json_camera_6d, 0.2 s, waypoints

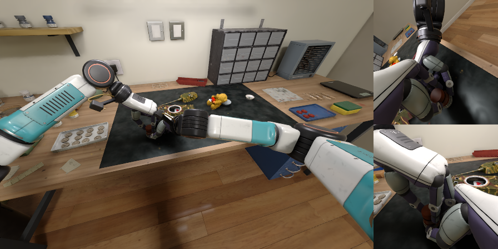R -136 29 490, -73 55 41, -7 -65 76, 8, tips 14 25 120, 17 65 123, 7 32 74, -8 28 68, -16 30 59. L -139 13 469, 0 76 65, -99 7 -8, 19, tips 7 -28 122, 24 -60 122, 7 -64 123, -8 -29 64, -17 -31 57. Camera 357, 0 -76 -66
{"right": {"position": [-0.136, 0.029, 0.490], "rotation": [-0.682, -0.522, -0.512, -0.067, -0.652, 0.755], "gripper": 0.008, "thumb": [0.014, 0.025, 0.120], "index": [0.017, 0.065, 0.123], "middle": [0.007, 0.032, 0.074], "ring": [-0.008, 0.028, 0.068], "little": [-0.016, 0.030, 0.059]}, "left": {"position": [-0.139, 0.013, 0.469], "rotation": [0.105, 0.651, -0.752, -0.995, 0.068, -0.080], "gripper": 0.019, "thumb": [0.007, -0.028, 0.122], "index": [0.024, -0.060, 0.122], "middle": [0.007, -0.064, 0.123], "ring": [-0.008, -0.029, 0.064], "little": [-0.017, -0.031, 0.057]}}

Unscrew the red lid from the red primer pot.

{"right": {"position": [-0.136, 0.031, 0.490], "rotation": [-0.682, -0.524, -0.510, -0.065, -0.651, 0.756], "gripper": 0.000, "thumb": [0.019, 0.050, 0.111], "index": [0.021, 0.033, 0.111], "middle": [0.007, 0.032, 0.071], "ring": [-0.008, 0.028, 0.064], "little": [-0.016, 0.030, 0.058]}, "left": {"position": [-0.139, 0.012, 0.471], "rotation": [0.267, 0.629, -0.730, -0.964, 0.181, -0.197], "gripper": 0.004, "thumb": [0.020, -0.060, 0.107], "index": [0.021, -0.046, 0.118], "middle": [0.005, -0.047, 0.115], "ring": [-0.009, -0.029, 0.064], "little": [-0.016, -0.031, 0.058]}}
